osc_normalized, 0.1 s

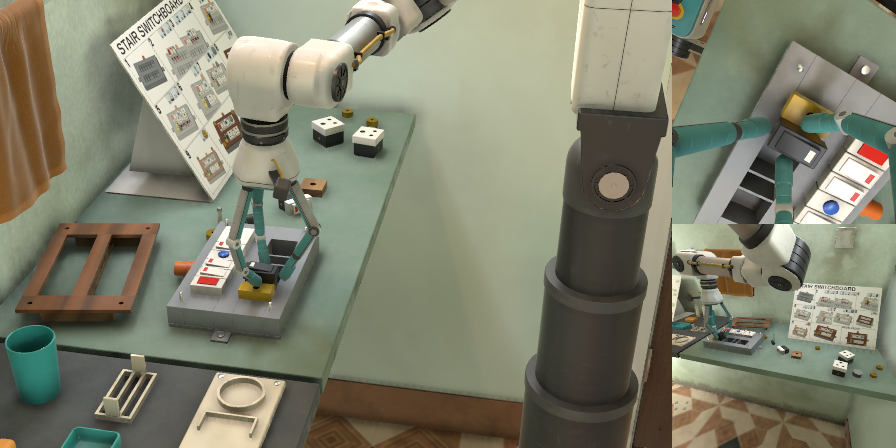R 426 -38 61, 2 -2 -100, 100 0 2, 31, tips 0 -20 198, 20 12 199, -19 11 199. Base. Camera 88 1057 779, 19 -85 -49, -98 -21 -1

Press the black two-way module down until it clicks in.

[0.000, 0.000, 0.000, 0.000, 0.000, 0.000, 0.60, 0.000, -0.008, 0.004, 0.000, 0.000, 0.000, -0.005, 0.005, 0.007, 0.000, 0.000, 0.000]
